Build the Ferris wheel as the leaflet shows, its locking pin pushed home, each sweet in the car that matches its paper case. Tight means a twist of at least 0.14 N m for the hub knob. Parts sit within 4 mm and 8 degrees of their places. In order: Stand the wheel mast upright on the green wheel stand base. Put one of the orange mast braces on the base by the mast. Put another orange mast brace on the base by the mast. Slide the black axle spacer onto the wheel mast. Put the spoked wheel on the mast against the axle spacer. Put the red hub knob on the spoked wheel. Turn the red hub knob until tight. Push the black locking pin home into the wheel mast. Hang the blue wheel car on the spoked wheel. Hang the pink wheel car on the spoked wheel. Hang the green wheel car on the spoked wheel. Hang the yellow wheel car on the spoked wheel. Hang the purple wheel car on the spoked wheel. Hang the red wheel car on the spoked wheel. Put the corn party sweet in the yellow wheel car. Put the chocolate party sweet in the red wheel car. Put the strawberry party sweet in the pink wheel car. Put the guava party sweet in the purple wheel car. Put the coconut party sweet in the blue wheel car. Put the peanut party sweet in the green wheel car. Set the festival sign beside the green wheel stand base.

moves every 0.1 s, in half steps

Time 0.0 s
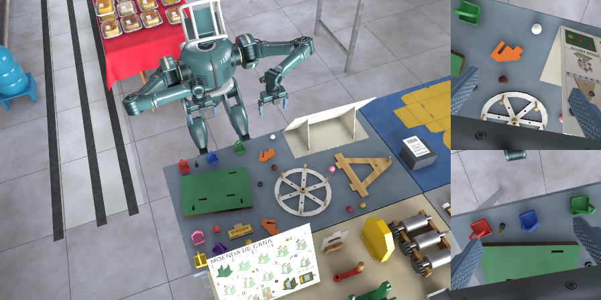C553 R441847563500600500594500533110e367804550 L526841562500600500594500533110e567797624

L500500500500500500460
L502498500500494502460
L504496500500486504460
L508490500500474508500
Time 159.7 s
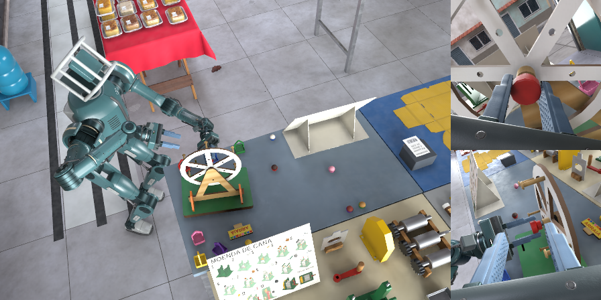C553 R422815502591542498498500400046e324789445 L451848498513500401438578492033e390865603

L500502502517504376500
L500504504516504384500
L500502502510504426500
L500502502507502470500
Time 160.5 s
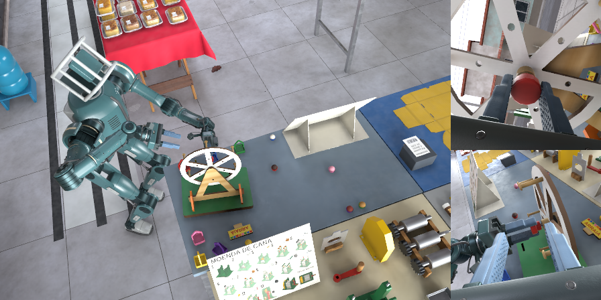C553 R422815502591542498498500400046e324789445 L451849499511500401499600500037e390865603

L500502500502500500500
hold
hold
hold
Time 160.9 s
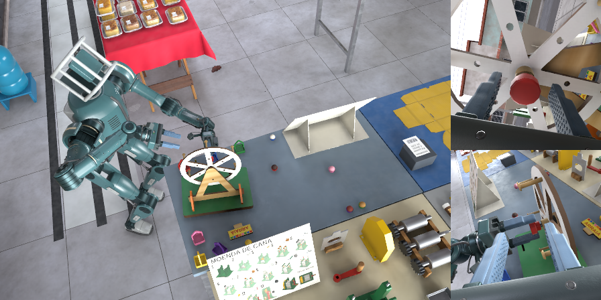C553 R422815502591542498498500400046e324789445 L451849499511501401499600501059e391865603

L500500498500500508500e496502494
L500500498495500548500
L500500500490500592500
L502500502488498616500
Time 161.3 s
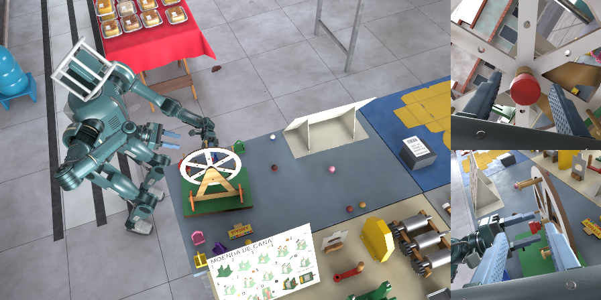C553 R422815502591542498498500400046e324789445 L451849499510501401458591497059e390865602

L502500502489498622500
L500500500489498622500
L500500500489496622500
L498500500489496620500e500502502
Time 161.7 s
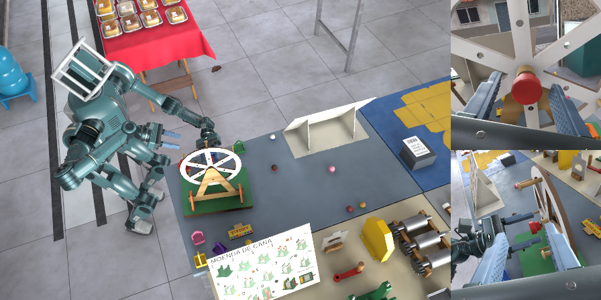C553 R422815502591542498498500400046e324789445 L451849499512502401404526489059e391864604

L498500500487498620500
L500500498487498622500
L500502500487496622500
L500500500487496620500
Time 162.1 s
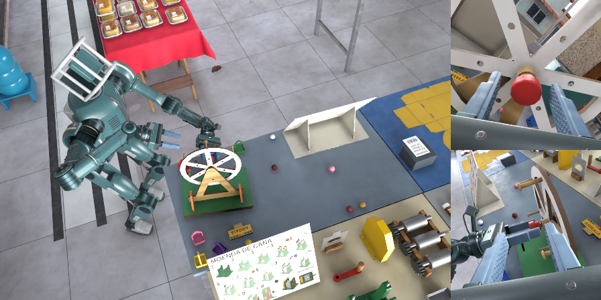C553 R422815502591542498498500400046e324789445 L451849499512502401419442489059e392864604

L500500500487498622500
L500498500487498620500
L500500500487498620500
L500500500487496620500
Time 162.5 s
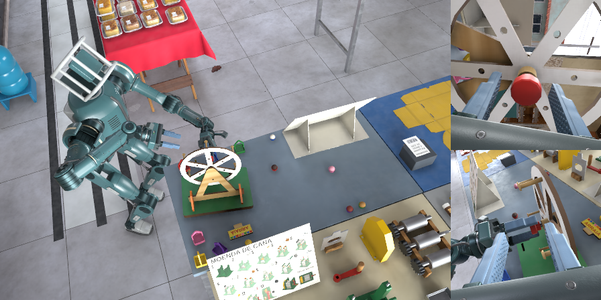C553 R422815502591542498498500400046e324789445 L451848499512502401492400497059e393863606

L500500500487496620500
L500502500487498622500e502498504
L500500500485498622500
L498500500485498620500
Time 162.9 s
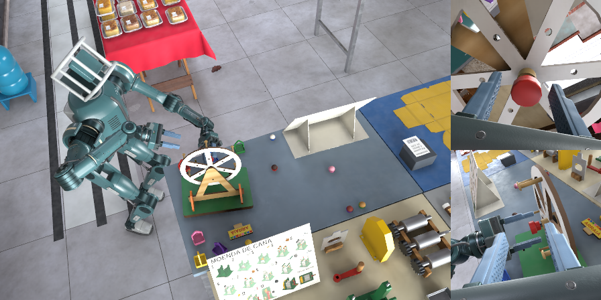C553 R422815502591542498498500400046e324789445 L451849499512502401571430507059e394862607

L498500500487498620500
L500500500487498620500
L500500500487498622500
L500500500487498622500
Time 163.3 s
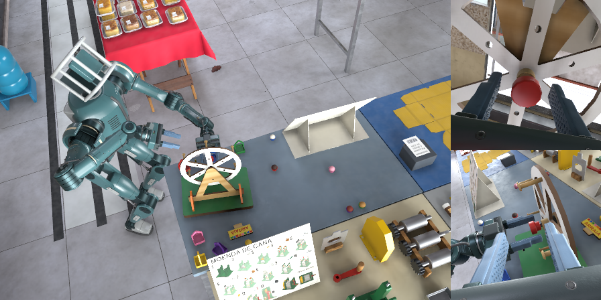C553 R422815502591542498498500400046e324789445 L451849499512502401599509512059e395860609

L500500500487498622500e506492508
L500500500487496622500
L498502500486498616500
L498498500488498592500e512480514
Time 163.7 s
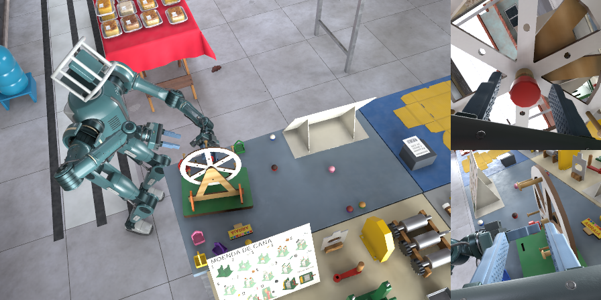C553 R422815502591542498498500400046e324789445 L450849499512502401559580509059e397858611

L498500498492500570500e523456524
L498500500493500558500
L502502502495498554500
L498502500493498560500
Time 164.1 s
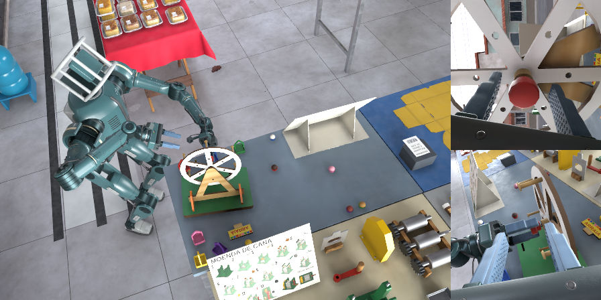C553 R422815502591542498498500400046e324789445 L450849499512503401520598505059e402848615

L498502500494498570500
L498502500492500576500
L502500502493498562500
L502500500497498532500
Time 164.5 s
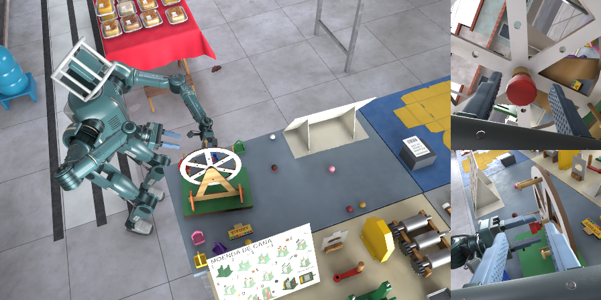C553 R422815502591542498498500400046e324789445 L450849499512503401475597500059e405836617

hold
hold
hold
L502496502501502476488e502488498
L504494502505502454460
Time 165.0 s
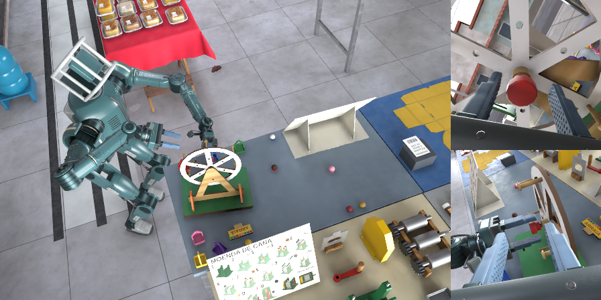C553 R422815502591542498498500400046e324789445 L450849499512503401475597500058e406834617

L504494502503500462460
L500498500502500486460
L500500502500500498464
hold
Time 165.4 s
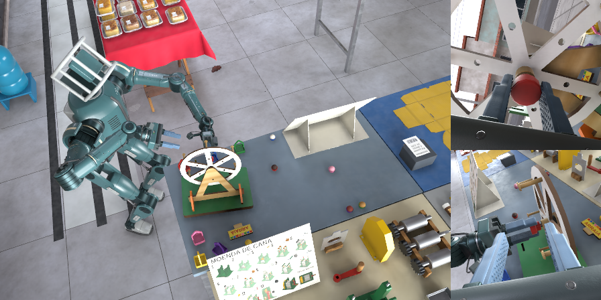C553 R422815502591542498498500400046e324789445 L451848499512502401496600502033e406834617

hold
L500500500502500492500
L500500500507502454500
L500500500510502410500
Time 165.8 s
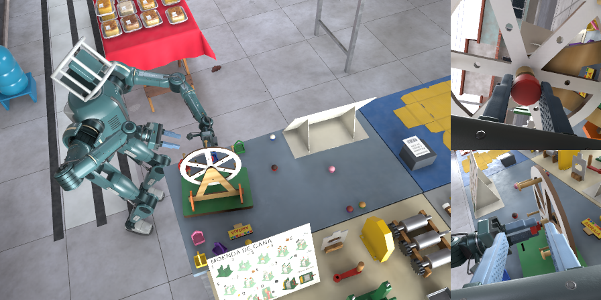C553 R422815502591542498498500400046e324789445 L451848499512502401508600503033e406835617

L500500500514504386500
L500500500513504382500
L500500498513504382500
L500500500513504382500
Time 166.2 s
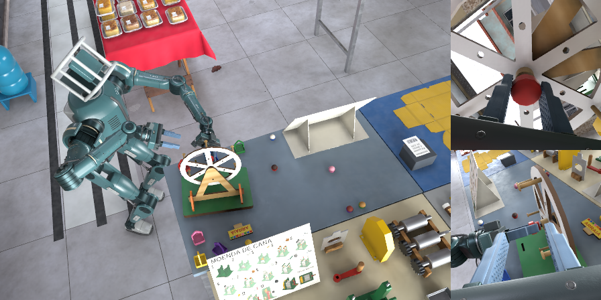C553 R422815502591542498498500400046e324789445 L451848499512503401579560512033e405839617

L500500500513504382500
L500500500511504382500
L500500498511506382500
L500500500514506386500
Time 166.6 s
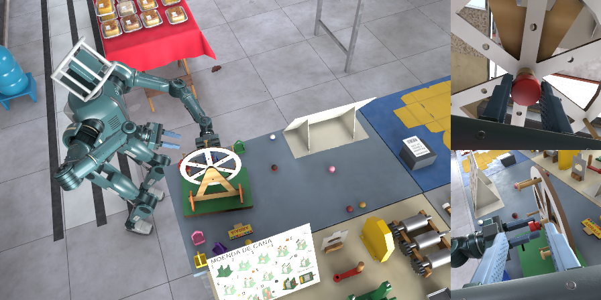C553 R422815502591542498498500400046e324789445 L451848499513502401597480512033e403845616

L500500500510504412500
L500500500507502442500
L500500500505502458500
L500500500505502460500
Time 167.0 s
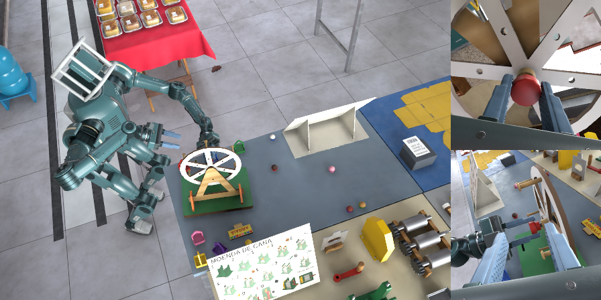C553 R422815502591542498498500400046e324789445 L451848499513502401575435509033e402848616

L500500502505504462500
L500500502507504456500
L500500502510502430500
L500500500514502402500
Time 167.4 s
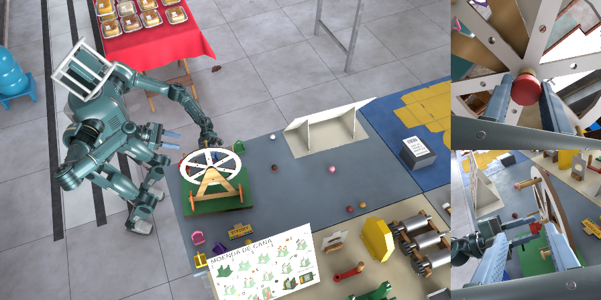C553 R422815502591542498498500400046e324789445 L451848499513502401554416505033e401850615

L500500500516504386500
L500500500515504382500
L500500502515504382500
L500500502515502382500
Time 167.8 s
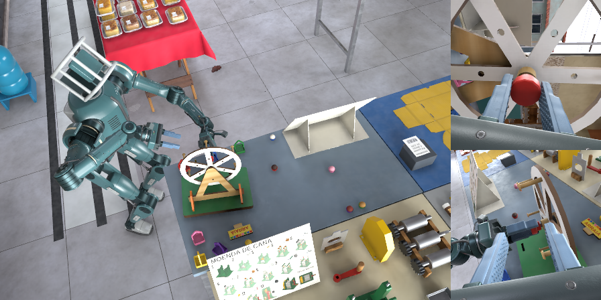C553 R422815502591542498498500400046e324789445 L451848499512502401466406494033e399854613

L500500500513502382500
L500500500513502382500
L500500500513504382500
L500500500513504382500
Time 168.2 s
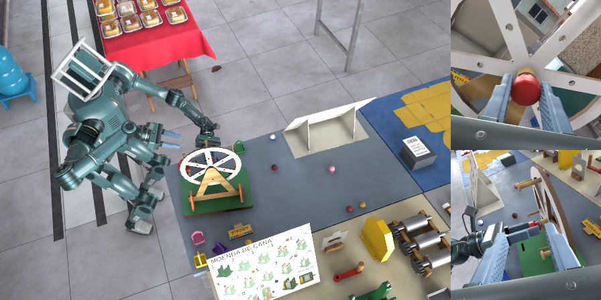C553 R422815502591542498498500400046e324789445 L451848499513503401407465487033e397857611

L500500500513504382500
L500500500512504388500
L500500500510506414500
L500502500507504442500
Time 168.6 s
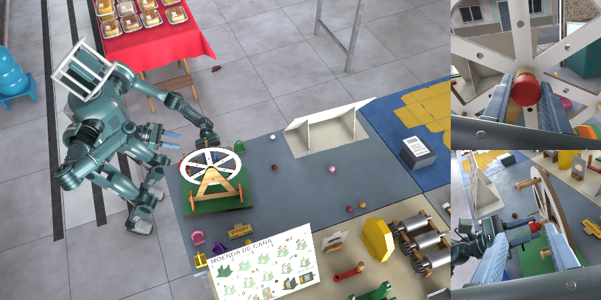C553 R422815502591542498498500400046e324789445 L451848499513502401409539489033e395860609

L500502500505502456500
L500502502505502460500
L500500500505502462500
L500500500507504458500
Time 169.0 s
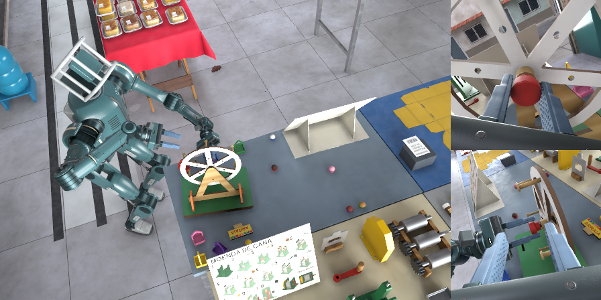C553 R422815502591542498498500400046e324789445 L451848499513502401423563491033e395861609

L500500500510504430500
L500500500514504400500
L500500502514504386500
L500500502514504392512
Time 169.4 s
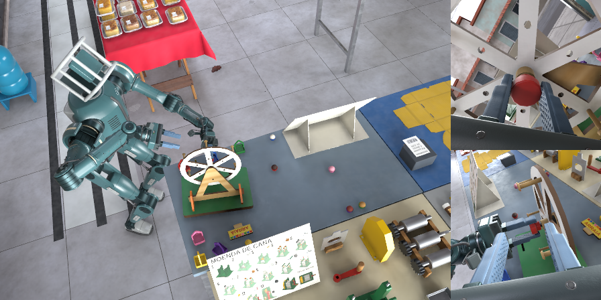C553 R422815502591542498498500400046e324789445 L451848499512502401478598499033e394862607

L500500500510502430500
L500500500505500470500
hold
L500502500500500508500
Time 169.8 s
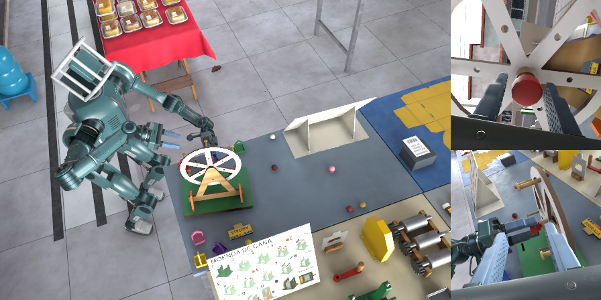C553 R422815502591542498498500400046e324789445 L451848499512502401510599503045e393862607

L500500500493500548500
L500500500486500592500
L500500500484498616500
L500500500485500620500
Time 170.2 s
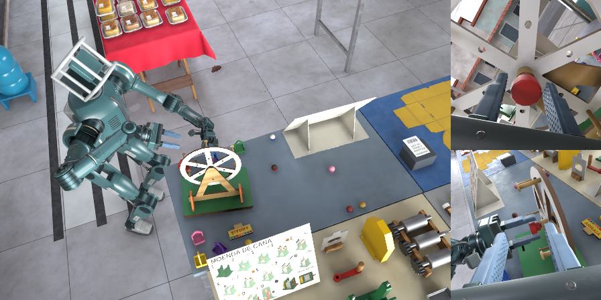C553 R422815502591542498498500400046e324789445 L451849499512501401457590496045e394862607

L500498500483500620500
L500500500483500620500
L500500500483502620500
L500500500483502622500
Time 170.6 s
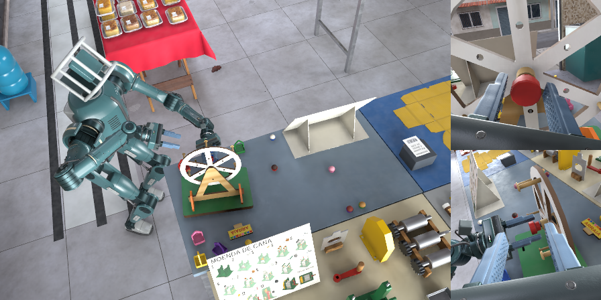C553 R422815502591542498498500400046e324789445 L451848499512499401404525488045e395861609

L500500500483504620500
L500498500483504620500
L500500500485504622500
L500500500487504620500
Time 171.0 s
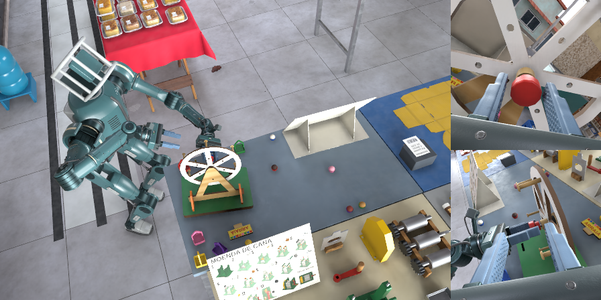C553 R422815502591542498498500400046e324789445 L451848499512496401419442492045e396859610

L500500500487504620500
L500500500487506622500
L500498500487506620500
L500500500487504622500
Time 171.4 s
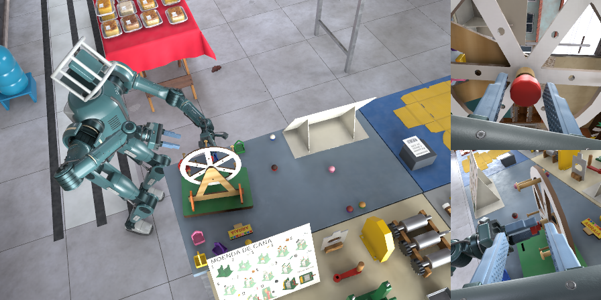C553 R422815502591542498498500400046e324789445 L451848499512496401492400503045e398856612

L500500500487504622500
L500500500487504622500
L500500500487504622500
L498500500487506620500
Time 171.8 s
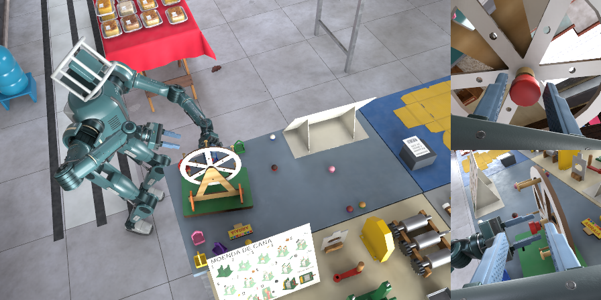C553 R422815502591542498498500400046e324789445 L451848499512497401570430511045e401851614

L498500500487506620500
L502500500487504620500
L500500500487504622500
L500500500487504622500
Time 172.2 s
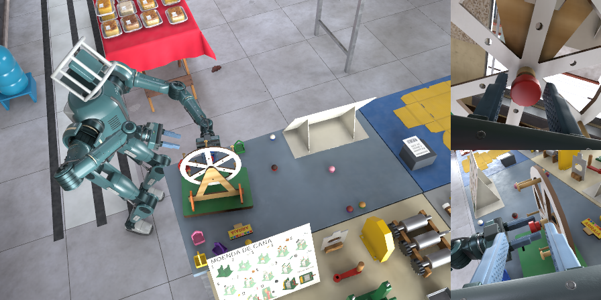C553 R422815502591542498498500400046e324789445 L451848499512496401599511512045e403846616

L500500500487506618500
L500500500487506620500
L500498500487504622500
L500500500487504620500
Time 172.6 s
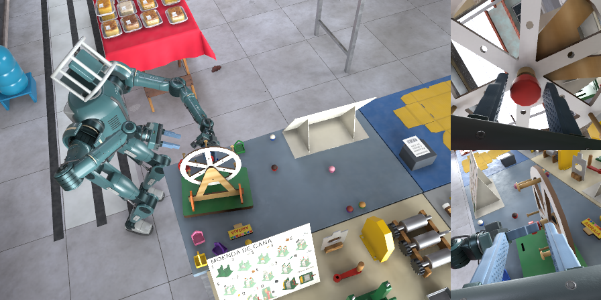C553 R422815502591542498498500400046e324789445 L451848499512497401556583504045e404841616

L500500500487504620500
L500500500486504612500
L498498500492502574500
hold
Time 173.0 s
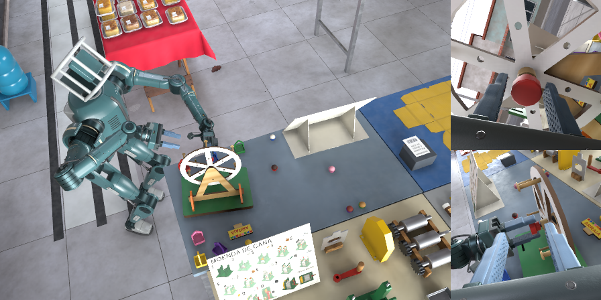C553 R422815502591542498498500400046e324789445 L451848499512496401486599495045e405836616

L500500500
hold
hold
L500502502502500490500
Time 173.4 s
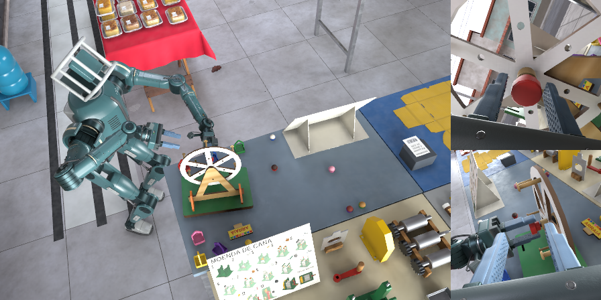C553 R422815502591542498498500400046e324789445 L451848499512497401485599495045e405836616

L500502504502500482460
L502502504502500486460
L500502500500500494460
L500500500500500498466
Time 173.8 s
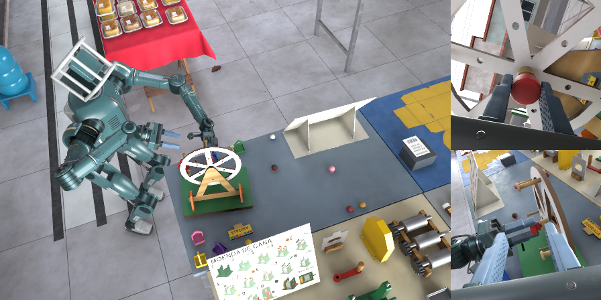C553 R422815502591542498498500400046e324789445 L451848499512496401493600495033e405837616

L500500500502500492500
L500500498505498452500
L500500500510496410500
L500502500514496388500
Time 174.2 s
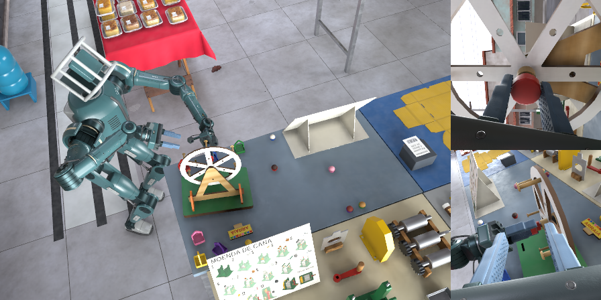C553 R422815502591542498498500400046e324789445 L451848499512496401535594501033e405839617

L500502500513496382500
L500502500513496382500
L500502500513496382500
L500502498513496382500
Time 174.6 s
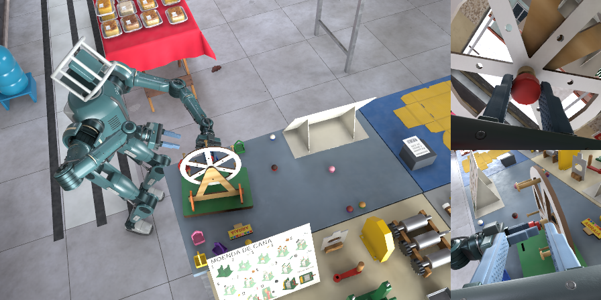C553 R422815502591542498498500400046e324789445 L451848499512496401593535510033e403844616

L502502498513496382500
L502502498514496384500
L502502500514496384500
L502502500513496380500
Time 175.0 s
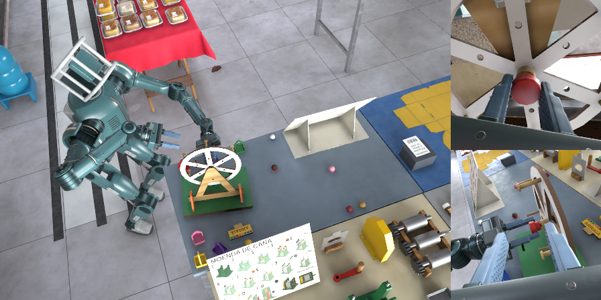C553 R422814502591542498498500400046e324789445 L451848499512496401587452512033e402849615

L502502500513496382500
L502502500513496382500
L502502500513494382500
L502502500513494382500
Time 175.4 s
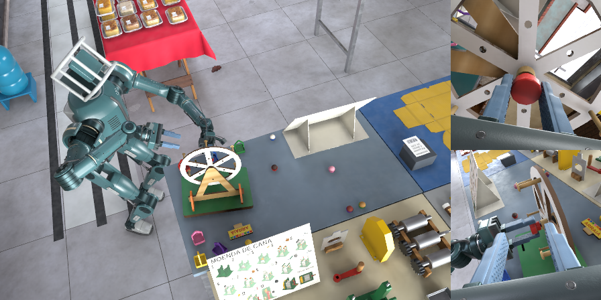C553 R422814502591542498498500400046e324789445 L451848499512496401521402506033e400853614

L502502500514494384500
L502502500513496382500
L502502500513496382500
L502500498513494382500
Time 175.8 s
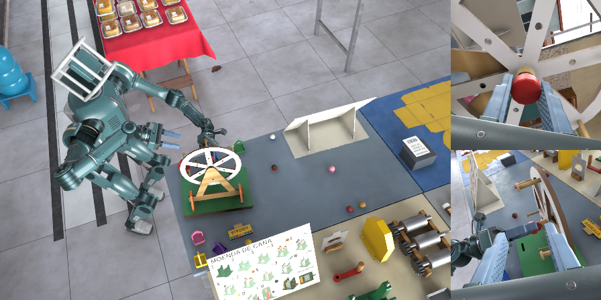C553 R422814502591542498498500400046e324789445 L451848499511497401440420496033e397857612

L502500498513494382500
L502500500513496382500
L502500500511496382500
L502500500511496382500
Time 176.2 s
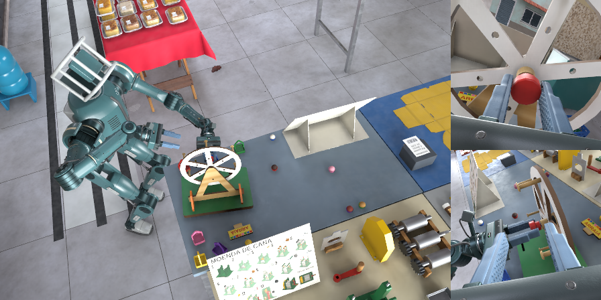C553 R422814502591542498498500400046e324789445 L451848499512497401401492488033e395861609

L502500500513496380500
L502500500513494380500
L502502500513496382500
L502502500513496382500
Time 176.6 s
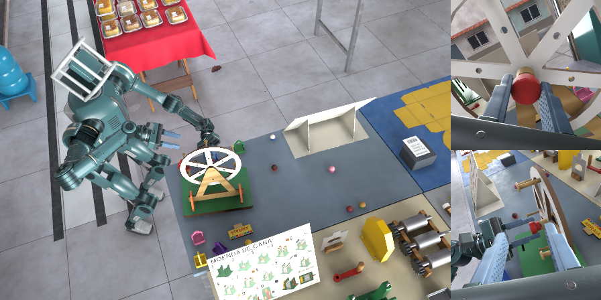C553 R422814502591542498498500400046e324789445 L451848499512497401429570489033e393863607

L502502498513494382500
L502502498513494382500
L502502500514496388512
L502502500508498428500
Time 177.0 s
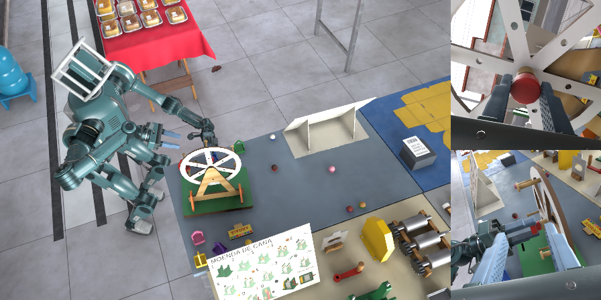C553 R422815502591542498498500400046e324789445 L451849499512497401502600497038e392864605

hold
hold
L498498498498500508500
L498498498493502548500
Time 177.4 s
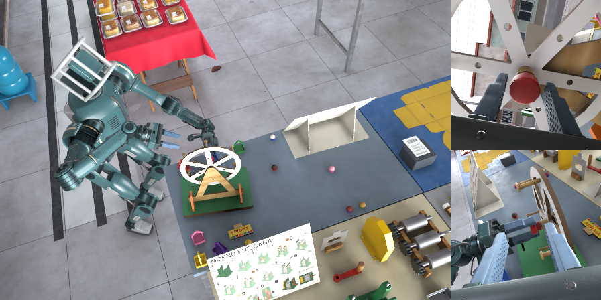C553 R422815502591542498498500400046e324789445 L451849499512496401502600497045e391865605

L500498500488504592500
L500498502486504614500
L500500500487504620500
L500500500487506622500
